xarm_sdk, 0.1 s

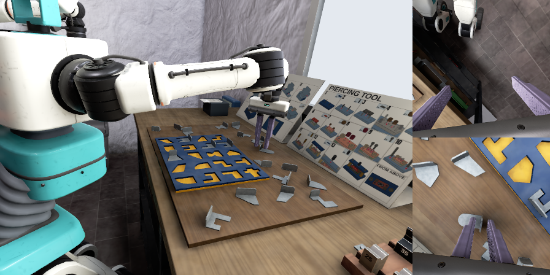R 563 -410 34, 0 0 -100, 0 100 0, 24. L 331 275 182, 0 1 -100, -31 95 0, 128. Base. Camera -229 -604 350, 82 44 -36, 50 -86 8
right.set_servo_cartesian([562.7, -410.5, 34.1, -179.9, -0.1, -180.0])
right.set_gripper_position(162)
left.set_servo_cartesian([330.9, 275.5, 181.5, 179.8, 0.3, -161.7])
left.set_gripper_position(850)
base.move(0.0, 0.0, 0.0)

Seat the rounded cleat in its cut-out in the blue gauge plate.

right.set_gripper_position(3)
left.set_servo_cartesian([331.0, 275.2, 181.6, 179.8, 0.3, -161.7])
